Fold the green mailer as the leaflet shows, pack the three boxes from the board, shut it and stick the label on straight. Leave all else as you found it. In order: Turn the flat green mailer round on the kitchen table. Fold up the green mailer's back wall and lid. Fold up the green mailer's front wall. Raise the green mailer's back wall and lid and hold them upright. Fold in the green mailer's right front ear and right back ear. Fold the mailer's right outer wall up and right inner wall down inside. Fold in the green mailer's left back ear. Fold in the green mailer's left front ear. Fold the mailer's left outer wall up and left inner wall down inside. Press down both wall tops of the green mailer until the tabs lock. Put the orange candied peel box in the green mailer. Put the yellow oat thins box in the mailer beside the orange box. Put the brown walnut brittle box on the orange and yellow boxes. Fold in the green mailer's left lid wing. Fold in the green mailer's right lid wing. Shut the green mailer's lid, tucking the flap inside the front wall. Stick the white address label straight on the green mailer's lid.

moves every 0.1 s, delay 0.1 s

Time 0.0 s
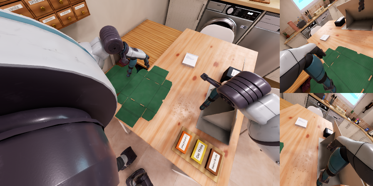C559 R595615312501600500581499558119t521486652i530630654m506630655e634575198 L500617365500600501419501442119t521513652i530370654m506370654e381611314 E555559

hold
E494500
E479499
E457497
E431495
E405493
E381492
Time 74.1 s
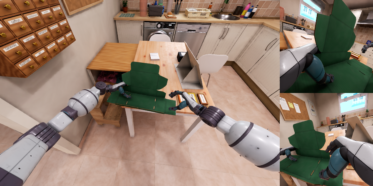C548 R559644359431565530523480595080t522508654i530609655m506608655e654604222 L484661400576560477454526415065t527483653i530397655m505399654e393617288 E504548

R494532487491508512500
R489529491492507510500
R484522497494506507500
R479514503497504504500 Lt494504500
R477508508
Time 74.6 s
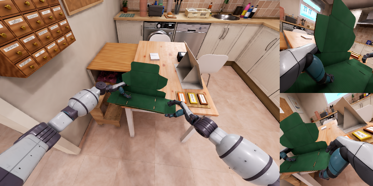C548 R553658355423556531537499593080t522508654i530609655m506608655e643619215 L484662400576560477454526415065t527484653i530397655m505399654e393617288 E504548

R482503508
R490502505499500500500
hold
hold
R500501500
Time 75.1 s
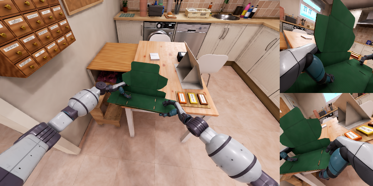C548 R546659357423556532538500592080t522508654i530609655m506608655e639623218 L484662400576560477454526415066t528484653i530397655m505399654e393617288 E504548

hold
hold
R500502501
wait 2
L501506499
hold
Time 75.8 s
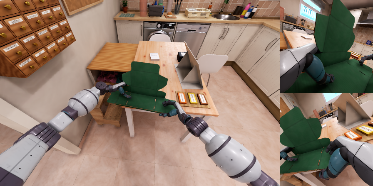C548 R546660357423556532538500592080t522508654i530609655m506608655e639623218 L484662400576560477454526415066t528484653i530397655m505399654e393617288 E504548

R500498506
R501493518
R500489528500501500500e497501524
R494489530500503500500e489508524
R486490526500505500500e478517519
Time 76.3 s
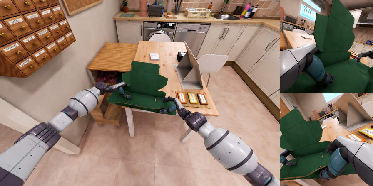C548 R546656367424556533540500592081t520507653i530609655m506608655e637624226 L484662400576560477454526415066t528485653i530397655m505399654e393617288 E504548

R477493519500506500500t502502500
R477496512500507500500
R485501506500506500500t503502500
R501504503500504500500t503501500
R521506503500501500500
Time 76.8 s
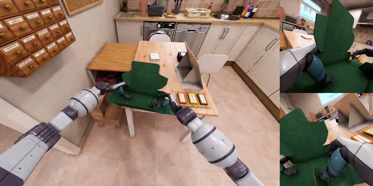C548 R539654373427556540548500588079t522509653i530609655m506608655e624634229 L484662400576560477454526415066t528485653i530397655m505399654e393617288 E504548

R537506505500498500500
R546506505500495500500t500499500
R545505506500492500500t499499500e552450513
R536504510500489500500
R526502517500489500500e537446535
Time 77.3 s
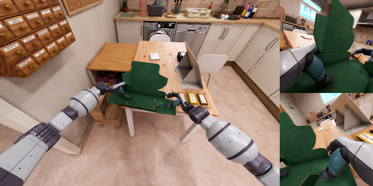C548 R559657376423556531537500593080t522508653i530609655m506608655e645613235 L484662400576560477454526415066t528485653i530397655m505399654e393617288 E504548

R510501524499490500500e519461540
R494501525499491500500e505475542
R481501518500493499500e496490531
R475499506500495499500e492502516
R477500489500497500500e493512497
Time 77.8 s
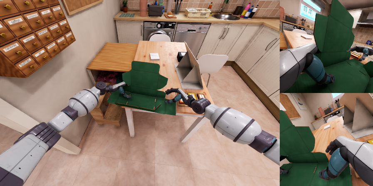C548 R555657384420556519523500597080t522508653i530609655m506608655e648602251 L484662400576560476454526415067t529485654i530397655m505399654e393617288 E504548

R481498478
R482499473
R480498475i500499500
R476500483500501500500
R473501493500502500500i501498500
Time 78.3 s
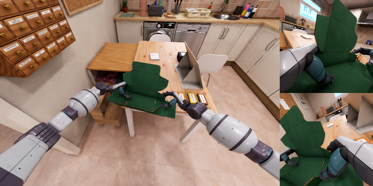C548 R544656373420556520523499597081t522508653i529610654m506608655e644613241 L484662400576560476453526415067t529486654i530399655m505399654e393617288 E504548

R472503503500503500500i501497500 Li500498500m500496500
R473503510500504500500
R475502510
R477502508500501500500i500497501 Li500499500
R479501505e483511507
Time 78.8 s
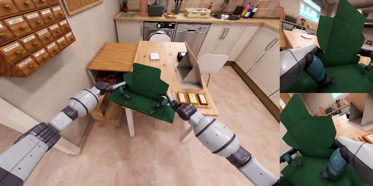C548 R531657376421556524528500596080t522508653i530608654m506608655e630627241 L484662400576560476453526415070t529487654i530397655m505396654e393617288 E504548

R483501503e487508506 Lt491502500i500499500
R488501503i500498500e492505504 Lt489502499
Lt487502499
R494502501 Lt486503499
R495502501499499499500 Lt485503499
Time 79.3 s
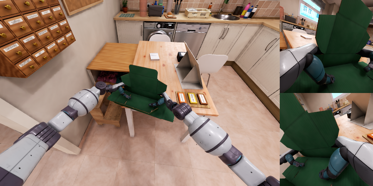C548 R527657377420555525529499596080t522508653i530608655m506608655e626630241 L484661400576560476453525415071t528487653i530396655m505396654e393617289 E504548

Lt484503499
Lt483503499
Lt482503499
Lt482503499
Lt481503499
Lt480503498
Lt480503498
Lt479503498
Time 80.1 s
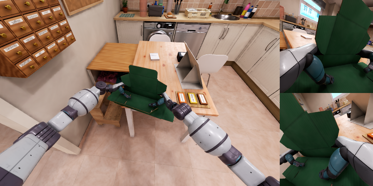C548 R527657377420554525529500596080t522508653i530608655m506608655e625630242 L484661400576560476454525415072t525488654i530396655m505396654e392617289 E504548

Ri500498499 Lt479503498
Lt478503497
R497501501 Lt478503497
R503501501 Lt477503497
R511500501
R519500501i500498501 Lt477503497
R526501499 Lt477503496
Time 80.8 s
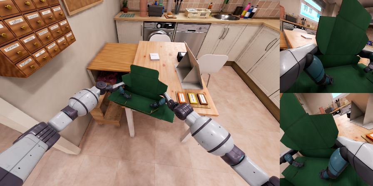C548 R532657377420555524529500596079t522508653i530607654m506608655e630627241 L484661400577560476454525415072t523488653i530396655m505396654e393617289 E504548

R532501496 Lt477503496
R536500493 Lt477503496
R539500489e532471487 Lt476503497
R541500486i500501500e534468485 Lt476502497
R541500485e532467484 Lm501500500
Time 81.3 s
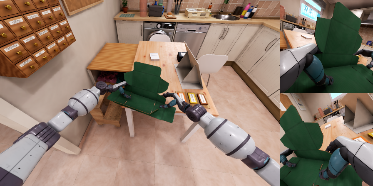C548 R552656371421556524529499596079t522508653i530607655m506608655e645613235 L485661400577559476454525415073t522489653i530396655m505396654e392617289 E504548

R535500486e527469487
R522499492i500501500e518477493
R510501497e509488497
R503501501e503496500
Re501498500 Lt477503497m499500500
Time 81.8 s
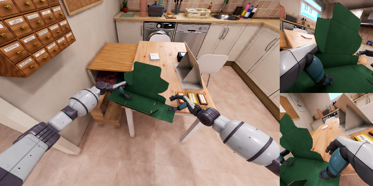C548 R563656367420556524528500596080t522508653i530608655m506608655e654603231 L485660400577559476454524415072t522488653i530396655m506396654e392617289 E504548

Lt478503497
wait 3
Lt479503497
R499502503
hold
R500501502 Lt480503497
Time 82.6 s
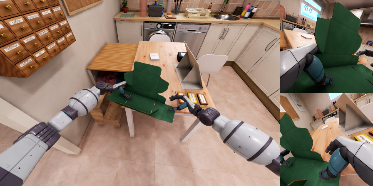C548 R562656367420556524528500596080t522508653i530608655m506608655e653604232 L485661400577560476454524415072t522488653i530396655m505396654e393617289 E504548

hold
hold
Rt507504501i500506499m500502500
Rt541526498i501519497m500513501 Lt481503497m501500500
Rt566556482i504547484m500540498
Rt561582459i507557471m500564484
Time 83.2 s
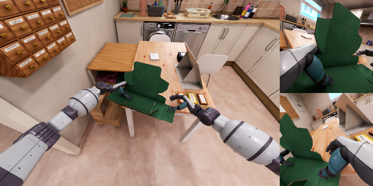C548 R563656367420556524528500596077t547521654i531621653m506616655e653604232 L485661400577560476454525415072t522488653i530396655m506396654e393617289 E504548

Rt519591444i506545471m501563472
Rt487570453m501535480 Lt481503498
Rt479538475i501509491m501513489
Rt490510494i499498503m500503497 Lm499500500
Rt495492508i491469525m499471518 Lt482504498i500499500
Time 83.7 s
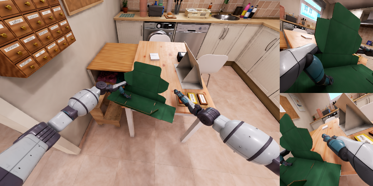C548 R563656367420556524528500596034t578625593i537675622m507684632e653603232 L485661400577560476454525415073t522488653i530396655m506396654e393617289 E504548

Rt491474515i488428537m499413520
Rt479458514i491400526m501379480
Rt464447502i497415507m503405444
Rt466455493i501451496m503456444
Rt476470494i501483496 Lt482504498i500501500m500500501
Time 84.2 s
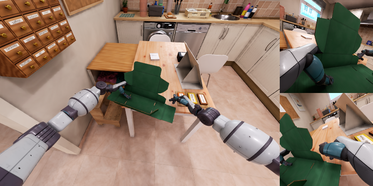C548 R563656367420556524528500596000t549577607i525569656m508558608e653603232 L484661400577560476454525415073t523488653i530395655m505396654e393617289 E504548

Rt488488496i501495498m500499492
Rt491497495
R501507510503502499500t496500496m500500499
R503514524508503497500t497501496i500499500
R500518529509504496500t499502497 Lt483504498m501501499
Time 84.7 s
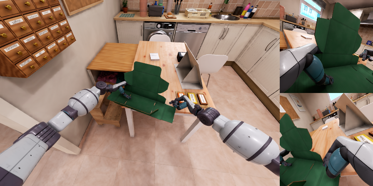C548 R563658370422556527530496595000t531552603i526559653m508554593e650609232 L484661400577560476454525415073t523488653i530396655m505395655e393617289 E504548

R495516527507503497500t499502497
R488513519505502498500
R482507513
R483506507 Lm500499500
R490503505500501500500
